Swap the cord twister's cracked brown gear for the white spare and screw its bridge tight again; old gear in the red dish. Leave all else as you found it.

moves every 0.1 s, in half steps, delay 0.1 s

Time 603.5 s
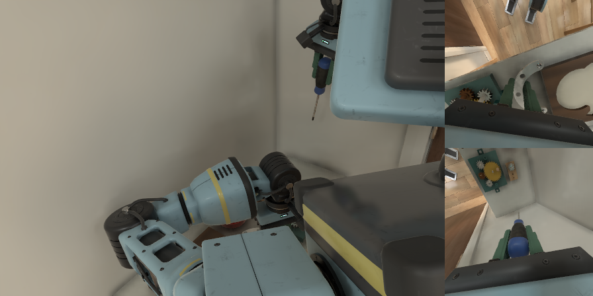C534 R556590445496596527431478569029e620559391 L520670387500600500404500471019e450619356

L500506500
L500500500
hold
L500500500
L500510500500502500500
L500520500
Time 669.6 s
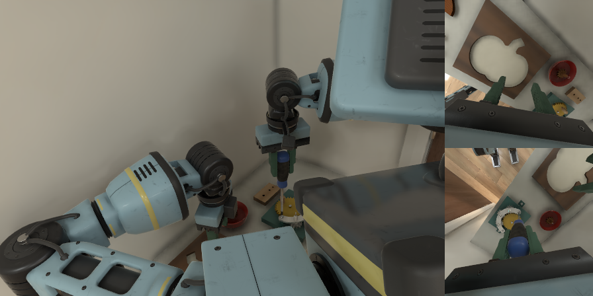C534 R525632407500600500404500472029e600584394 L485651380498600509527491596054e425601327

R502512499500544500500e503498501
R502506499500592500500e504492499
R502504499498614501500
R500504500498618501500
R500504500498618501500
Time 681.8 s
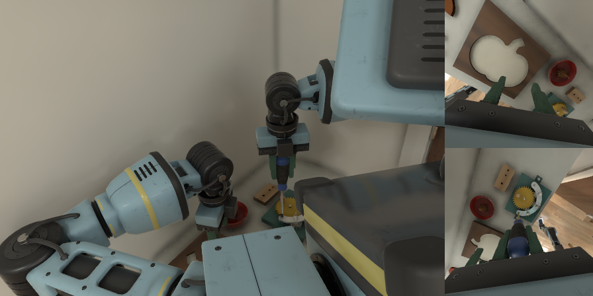C534 R525634406501600500600499491029e600580393 L485651380498600509527491596054e425601327

R499504503501616502500
R499504503501618502500
R499504503501618502500
R499504503501610502500
R499504503500568500500
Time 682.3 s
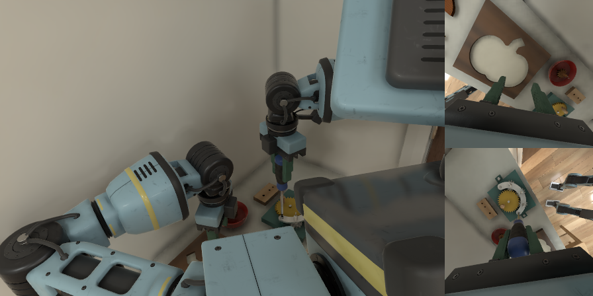C534 R525634407500600500547500412029e600578393 L485651380498600509527491596054e425601327

R499504503500524500500
hold
hold
R500496500
R500490500502492499500
R500488500502450499500
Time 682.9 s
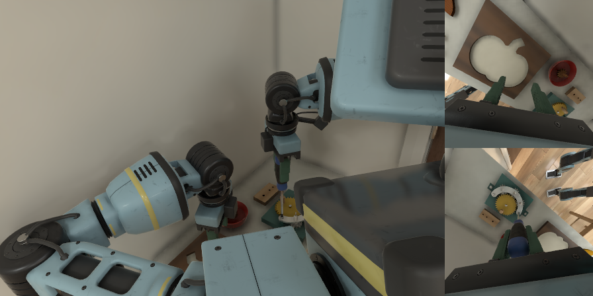C534 R525634407500600500518500402029e600578393 L485651380498600509527491596054e425601327

R499494498500406500500
R502500499500386500500
R502500499499384498500
R500500500499384498500
R499500498500384500500
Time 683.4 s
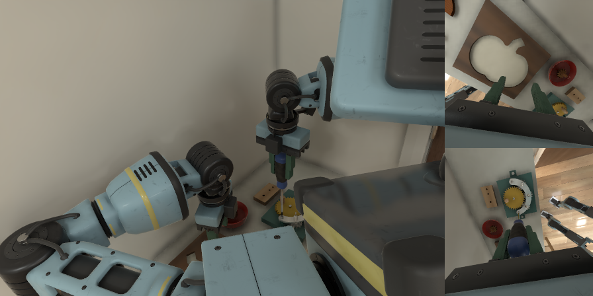C534 R525632407500600500584500445029e600579393 L485651380498600509527491596054e425601327

R502500499500384500500
R503500501502382499500
R503498501500382500500
R500498500499384498500
R501500502499384498500
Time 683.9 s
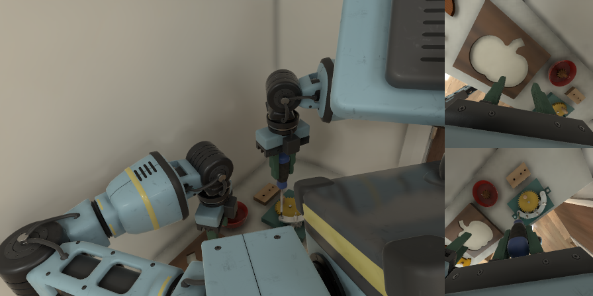C534 R525632407500600500592500540029e601581393 L485651380498600509527491596054e425601327

R501500502500382500500
R501500502500382500500
R500500500500384500500
R500500500500384500500
R501500502500382500500
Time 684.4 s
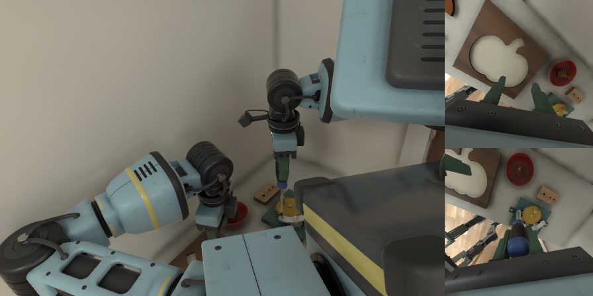C534 R526632407500600500495500600029e601583394 L485651380498600509527491596054e425601327

R499500503501382497500
R498500501501384497500
R498500501499384498500
R500500500500382500500
R500498500500382500500
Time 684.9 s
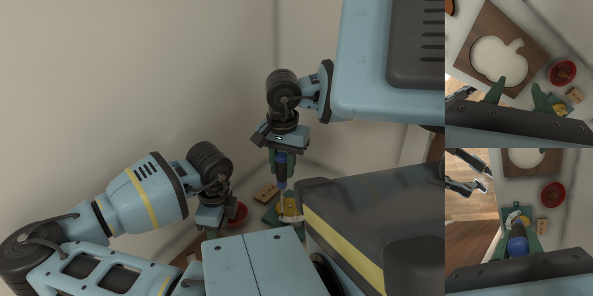C534 R525632407500600500409500541029e600584394 L484651380498600509527491596054e425601327

R498500501499392498500
R498508501499432498500
R499514498500484500500
R500510500501546502500
R502506499500592500500
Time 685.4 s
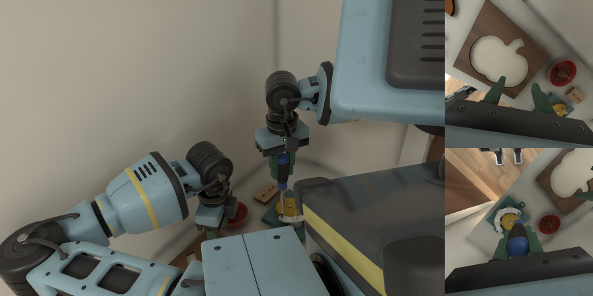C534 R525633407500600500405500470029e600586394 L484651380498600509527491596054e425601327

R503504501500612500500
R502504499500618500500e500492500
R502504499500620500500
R502504499501618502500
R501504497501618502500
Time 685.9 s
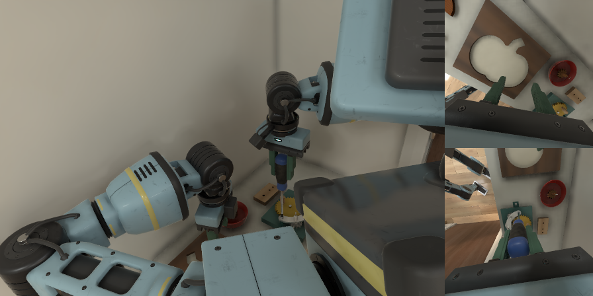C534 R525634407500600500423500563029e601584394 L485651380498600509527491596054e425601327

R501504497499620503500
R499504498498618501500
R499504498498618501500
R499504498501618502500
R499504498501620502500
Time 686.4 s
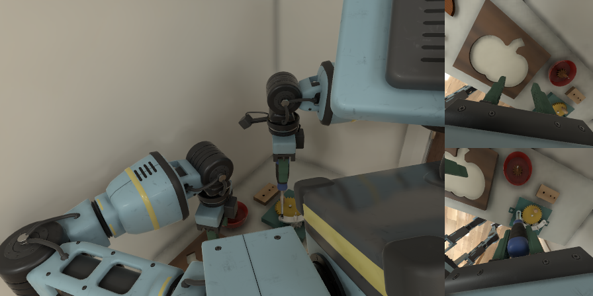C534 R526634407501600500521500598029e601584394 L485651380498600509527491596054e425601327

R497504499499620503500
R497504499499618503500
R496504501501618502500e501486497
R496504501501618502500
R497504502501618502500
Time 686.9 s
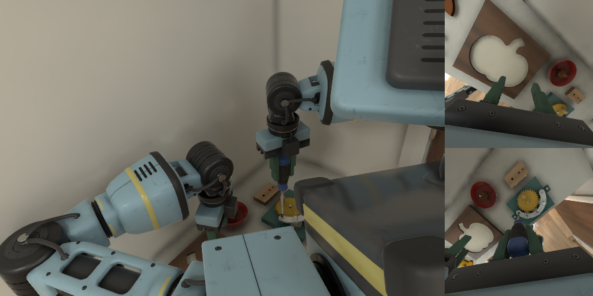C534 R525634407501600500597499525029e601581393 L485651380498600509527491596054e425601327

R498504501501618502500
R498504501501620502500
R498504501501620502500
R499504503501618502500
R499504503501610502500
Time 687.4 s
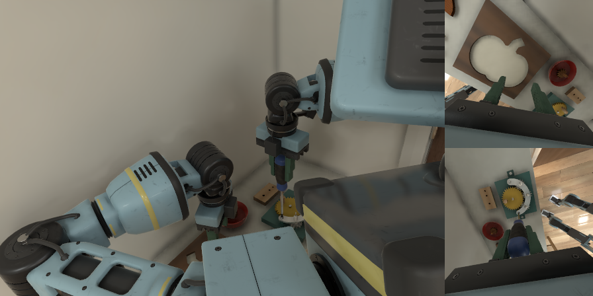C534 R525634407500600500566500425029e600579393 L485651380498600509527491596054e425601327

R499504503501570502500
R499504503500526500500
hold
hold
R500496500
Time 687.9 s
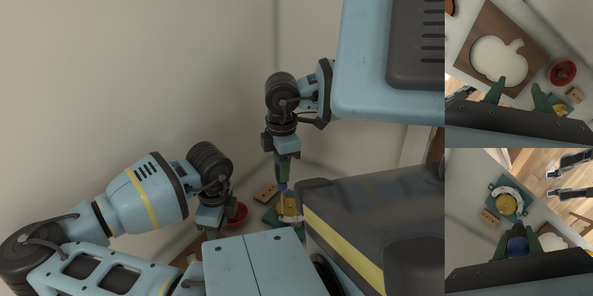C534 R525634407500600499519499402029e600578393 L485651380498600509527491596054e425601327

R500490500503492501500
R500490500500452500500
R499494498500408500500
R501498497500388500500
R502500499500384500500
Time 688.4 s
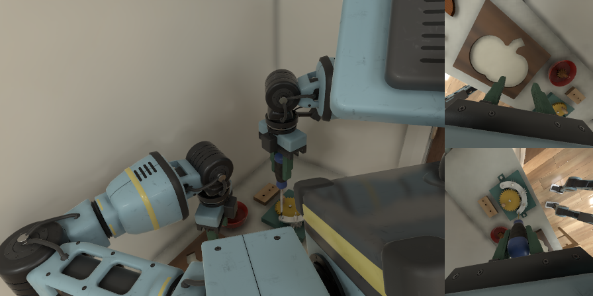C534 R525632407500600500561500421029e600578393 L485651380498600509527491596054e425601327

R502500499501384497500
R500500500501384497500
R500500500499382498500
R502500499500382500500
R503498501500384500500
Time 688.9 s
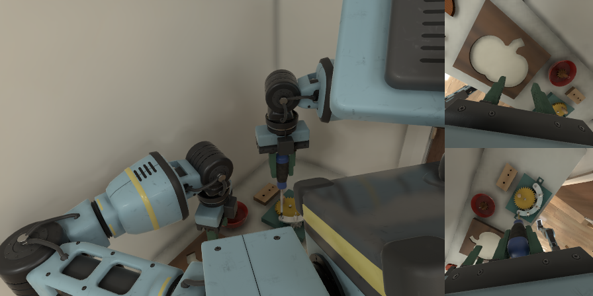C534 R525632407500600500598500519029e600581393 L484651380498600509527491596054e425601327

R503500501500384500500
R501500502499382498500
R501500502499382498500
R500500500500382500500
R500500500500384500500
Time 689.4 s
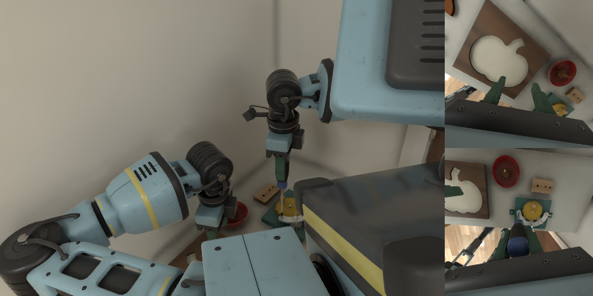C534 R526632407500600500528500596029e601583394 L484651380498600509527491596054e425601327

R501498502500384500500
R499500503500382500500
R499500503501382497500
R498500501501384497500
R500500500499384498500
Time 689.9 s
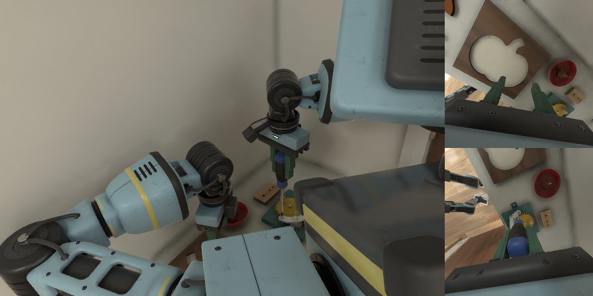C534 R526632407500600500427500568029e601584394 L485651380498600509527491596054e425601327

R500500500500382500500
R498500501500382500500
R498500501499392498500
R497506499499432498500
R499512498500482500500
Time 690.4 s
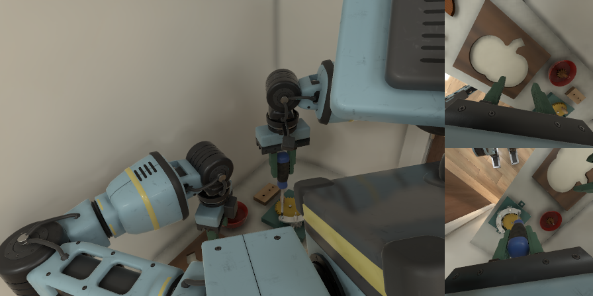C534 R525633407500600500404500472029e600585394 L485651380498600509527491596054e425601327

R502510499500540500500
R503504501501586502500
R503504501500606500500
R501504502500610500500
R502504499500610500500
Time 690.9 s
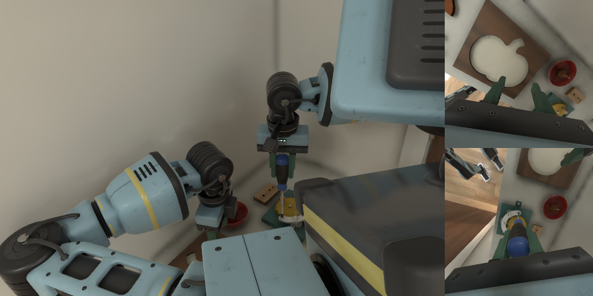C534 R525634407500600500405500530029e601586394 L485651380498600509527491596054e425601327

R502504499500608500500
R502504499500608500500
R501504497500610500500e502492499
R501504497501610502500
R499504498501608502500
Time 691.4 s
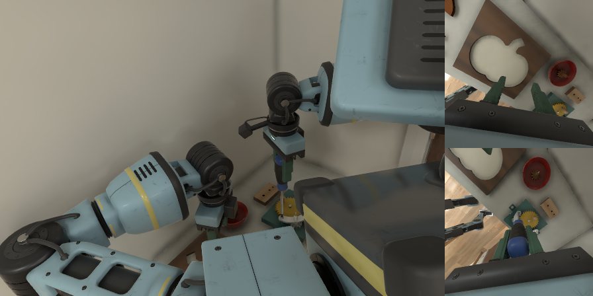C534 R526634407500600500476500597029e601585394 L485651380498600509527491596054e425601327

R499504498498608501500
R497504499498610501500
R499504498499610503500
R499504498501608502500
R497504499499608503500
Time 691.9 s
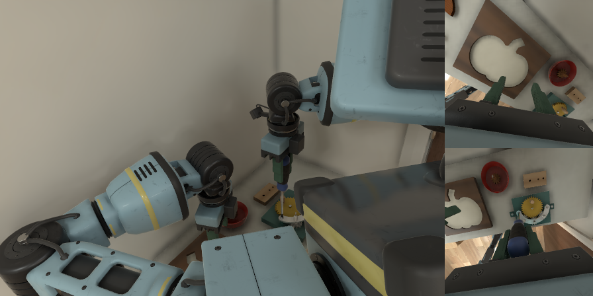C534 R526634407500600500570500572029e601584394 L485651380498600509527491596054e425601327

R496504501499610503500
R496504501499612503500
R496504501501608502500
R498504501501588502500
R498504501499570503500
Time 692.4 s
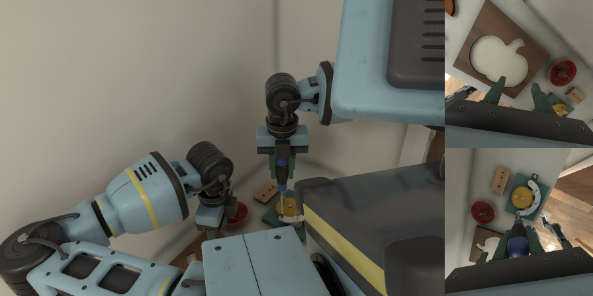C534 R525634406501600500598499482029e600582393 L485651380498600509527491596054e425601327

R499504503499562503500e500490500
R498502501498554501500
R498502501500536500500
hold
hold
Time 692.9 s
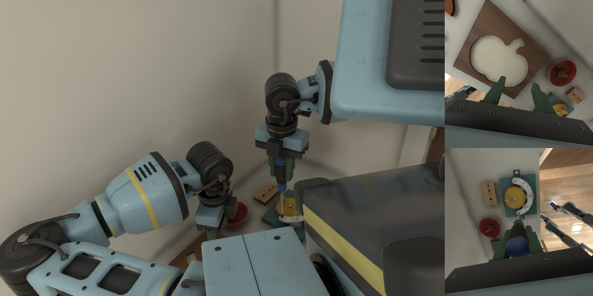C534 R525634407501600500583500444029e600581393 L485651380498600509527491596054e425601327

R500504500498498501500 L512488504498498487500
R500502500498490501500 L524476508496496472500
R500488500500490500500 L537460512495492456500
R500472500500492500500 L546450515493490442500e491490475
R500456500500484500500 L549442516492490438500
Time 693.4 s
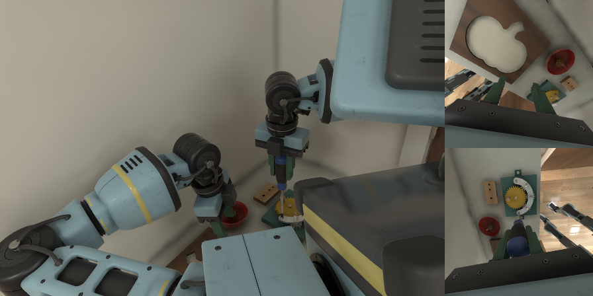C534 R525632407500600500585500448029e600580393 L491645381523597507521488597054e424600325

R502452496500470500500 L550438517492490438500
R514444486499454503500 L551438519491488436500
R533436473500440507500 L550436517491488436500
R550440460501434509500 L550434517491488436500
R557450453501436509500 L548432518493490435500
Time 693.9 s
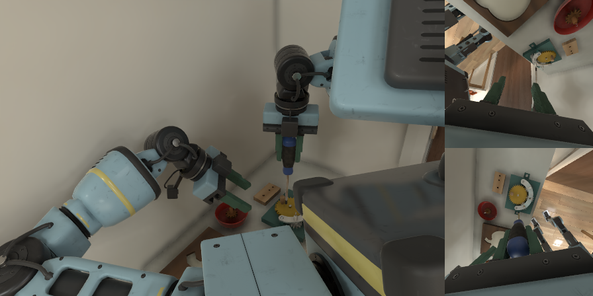C534 R530617403496600500599504485029e605574393 L504628386573569506503489599054e422601320

R547466459501448509500 L545432521494490437500
R530478473500462507500 L544436519492488438500e504520502
R514490486499478503500 L544446516494490447500e506524506
L546456515494492458500e510530515
L547472512497496471500e512526521
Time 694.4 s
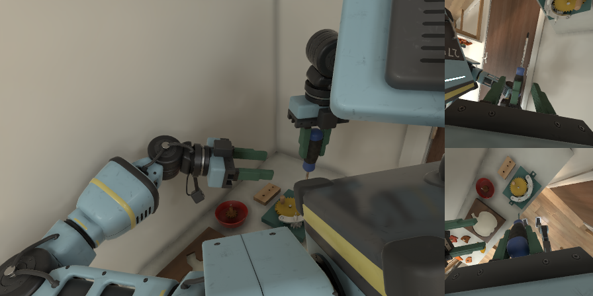C534 R539610395490600499597510522029e619572395 L516611391597522511489497599054e423607320

L547486510498498482500
L550494507499498491500
L554502505
L555506504
L554506505
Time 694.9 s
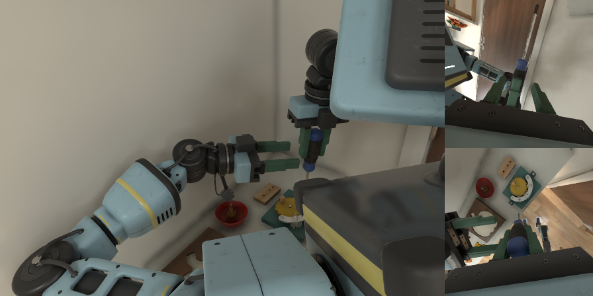C534 R539611395491600499597510521029e619572395 L530608394599511513487500599054e427612327

L545506506
L534504504500500500460
L518502502500500500460
L507502500500500500460
L500500500500500500461
